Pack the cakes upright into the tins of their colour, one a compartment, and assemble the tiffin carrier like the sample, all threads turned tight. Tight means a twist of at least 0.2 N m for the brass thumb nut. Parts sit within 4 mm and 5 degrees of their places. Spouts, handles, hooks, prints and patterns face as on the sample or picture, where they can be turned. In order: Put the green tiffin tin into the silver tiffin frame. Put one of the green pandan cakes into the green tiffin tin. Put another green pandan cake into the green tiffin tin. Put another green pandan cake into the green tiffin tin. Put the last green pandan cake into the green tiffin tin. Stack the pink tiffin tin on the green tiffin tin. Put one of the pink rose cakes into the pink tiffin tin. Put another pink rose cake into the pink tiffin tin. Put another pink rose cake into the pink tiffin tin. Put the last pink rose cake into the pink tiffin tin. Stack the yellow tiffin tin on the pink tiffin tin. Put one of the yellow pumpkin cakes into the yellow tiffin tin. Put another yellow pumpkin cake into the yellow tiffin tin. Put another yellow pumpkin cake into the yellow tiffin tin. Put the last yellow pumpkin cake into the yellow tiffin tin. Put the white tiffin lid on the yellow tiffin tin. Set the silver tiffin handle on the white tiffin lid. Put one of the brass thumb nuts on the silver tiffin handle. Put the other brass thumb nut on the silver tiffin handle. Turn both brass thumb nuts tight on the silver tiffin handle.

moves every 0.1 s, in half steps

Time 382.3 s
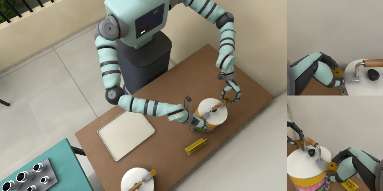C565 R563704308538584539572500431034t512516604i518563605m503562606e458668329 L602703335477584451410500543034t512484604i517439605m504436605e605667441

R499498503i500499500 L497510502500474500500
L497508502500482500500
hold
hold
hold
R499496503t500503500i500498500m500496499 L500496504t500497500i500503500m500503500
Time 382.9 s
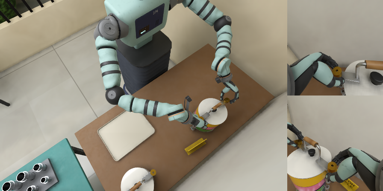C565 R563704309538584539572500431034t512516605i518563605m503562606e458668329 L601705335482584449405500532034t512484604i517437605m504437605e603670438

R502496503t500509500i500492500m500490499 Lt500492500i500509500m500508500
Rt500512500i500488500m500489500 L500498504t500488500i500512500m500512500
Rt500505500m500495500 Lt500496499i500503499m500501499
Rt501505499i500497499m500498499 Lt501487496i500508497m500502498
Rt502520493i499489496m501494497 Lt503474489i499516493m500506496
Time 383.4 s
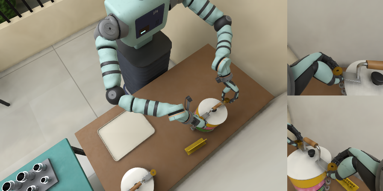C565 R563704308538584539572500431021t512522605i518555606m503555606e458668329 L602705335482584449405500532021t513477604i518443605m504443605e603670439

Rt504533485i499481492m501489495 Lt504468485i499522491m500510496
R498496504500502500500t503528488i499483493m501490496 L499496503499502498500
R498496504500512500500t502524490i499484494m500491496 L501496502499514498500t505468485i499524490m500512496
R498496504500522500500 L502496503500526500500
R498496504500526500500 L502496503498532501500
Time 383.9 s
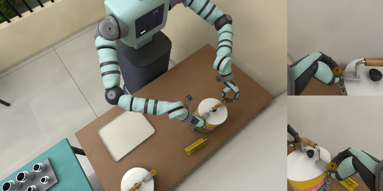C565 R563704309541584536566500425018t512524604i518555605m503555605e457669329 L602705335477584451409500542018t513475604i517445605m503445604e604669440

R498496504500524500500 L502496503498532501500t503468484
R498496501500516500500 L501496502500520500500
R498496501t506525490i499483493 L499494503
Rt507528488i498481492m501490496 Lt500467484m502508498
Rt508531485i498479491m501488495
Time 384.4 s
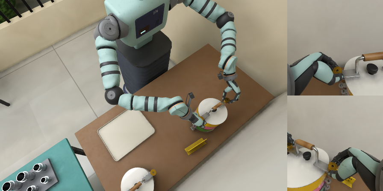C565 R563704309545584530556500417018t510525604i518555605m503555605e457670329 L602705335470584455417500555017t516475604i517445605m503446603e606667442

Rt508533484i498478490 L498496504498502501500
R498496501500510500500 L499496503498510501500
R497496502500518500500 L501494502500518500500
R497498502499514498500 L499494503500514500500t499467484i500522491m500509497e506484498
hold
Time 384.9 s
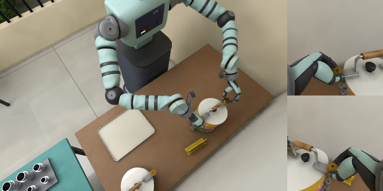C565 R563704309548584527549500413018t509524604i514555605m503554605e457671330 L602705335467584457421501562017t516475604i516445605m504446604e607666443

Lt497467483
hold
R498498501500502500500 L500496504501502502500
R498498501500510500500t511533483 L500496504501510502500
R498498501500518500500 L500496504501516502500
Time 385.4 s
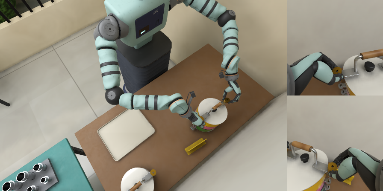C565 R563704309549584526547500412018t509525604i514555605m503554605e457671330 L602705335465584458424501564017t515475604i514445605m503446604e607665443

R498498501498514501500 L500496504500512500500t497468483i503523490
hold
Lt495468483
L500494504i497520492
Rt509526490i502482493m500492497 Lt498476490i497515495m501507498
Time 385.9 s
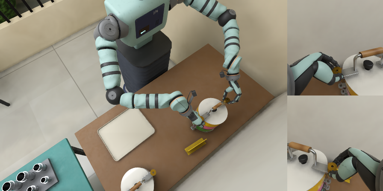C565 R563704309549584523542500409017t508525603i514555605m503554605e457672331 L602705335464584460426501568016t515475604i519446605m503445604e607664443

Rt503509498i501494499m500497499 Lt498491497i500505498m500503499
Rt500499500i499500500m500501500 Lt501501500i502500500m500501500
R497496499500502500500t500499500i499501500m500502500 Lt500501500i501499500m500499500
Rt500499500i499502500m500502500 Lt500501500i501499500m500498500
Rt500499500i499502500m500503500 Lt499501500i501498500m500497500
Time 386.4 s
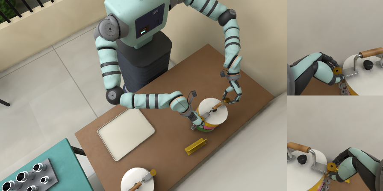C565 R563704309550584522541500409022t508522604i515558605m503556605e457672331 L602705335463584460427501568021t516478604i520444605m502444604e608664443

R499498503t501494500i500506500m500506500 Lt499506500i501495500m500494500
Rt503491500i501507500m500508500 Lt497510500i499491500m501491501
Rt503493501i501505500 Lt497508500i498493500m501494501
Ri503502500 Lt498504500
Rt502499500
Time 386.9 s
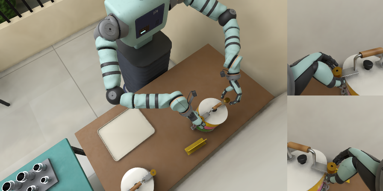C565 R563704309550584522541500409038t511513604i516564605m503564605e457672331 L602704335463584460427500568038t514486604i519435605m503435605e608664443

Lt499500500i499500500
Rt501501500
hold
R498494501
R498484501 L497486502
R498472504e503482493 L497472502
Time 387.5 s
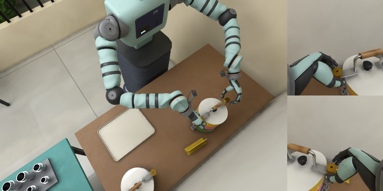C565 R563702309550584522541500409037t513514604i518564605m503564605e457672330 L602703335463584460427500568039t513486604i518435605m503435605e608663443

R498462504 L499460503
R495452503t500497500i500503500m500503500 L499450506t500503500i500497500m500497500
R482438509t500496500i500504500m500504500 L496440519
R467430516 L495430537i500497500
R452432526 L494430554
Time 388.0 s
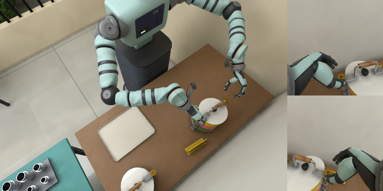C565 R558687311550584522541500409044t512511604i518568605m503568605e454664327 L602688341463584460427501568044t513489604i518432605m503432605e611656447

R444440528 L494440561
R455456522 L495456548
R474472514 L496472531
R488488508 L500486514
R496496500 L500496504
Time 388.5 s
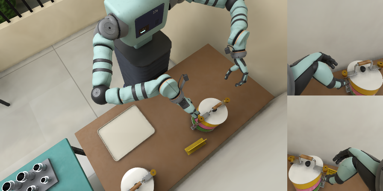C565 R550679315550584522541500409045t512511604i518568605m503568605e445659326 L601679350463584460427501568044t513489604i518432605m503432605e615650456

hold
hold
hold
hold
hold
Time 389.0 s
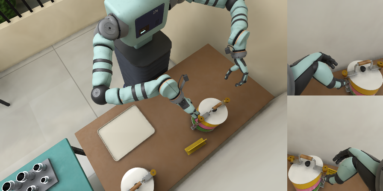C565 R550679315550584522541500409045t512511604i518568605m503568605e445659326 L601680350463584460427501568044t513489604i518432605m503432605e615650457

L498496501
hold
hold
hold
hold
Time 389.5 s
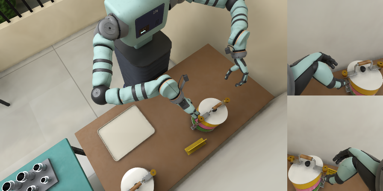C565 R550679315550584522541500409045t512511604i518568605m503568605e445659326 L601679350463584460427500568044t513489604i518432605m503432605e615650457

hold
hold
hold
hold
hold
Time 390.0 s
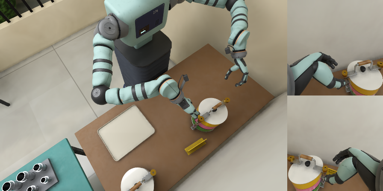C565 R550679315550584522541500409045t512511604i518568605m503568605e445659326 L601679350463584460427500568044t513489604i518432605m503432605e615650457

done
